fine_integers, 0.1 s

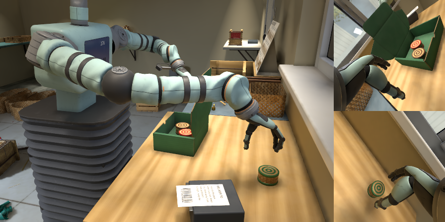R 710 -205 909, 0 0 -100, 98 18 0, 68, tips 13 -2 104, 18 80 106, 3 79 105. L 412 198 934, 14 -10 -99, -81 56 -17, 76, tips 13 5 104, 18 -84 105, 3 -83 105. Base. Camera 637 -930 1279, -25 90 -35, 96 26 -2
70953,-20512,90925,-20114,-24073,29,6845,1291,-153,10441,1788,7960,10566,341,7944,10537,41234,19795,93386,-14142,27031,-2308,7590,1255,514,10450,1795,-8359,10536,309,-8313,10506,0,0,0

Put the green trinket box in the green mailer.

71143,-20539,90913,-20119,-24083,18,6893,1298,-178,10440,1784,7978,10564,345,7961,10537,41332,19781,93390,-14140,27045,-2301,7563,1275,551,10435,1789,-8354,10538,313,-8332,10506,2666,0,-19
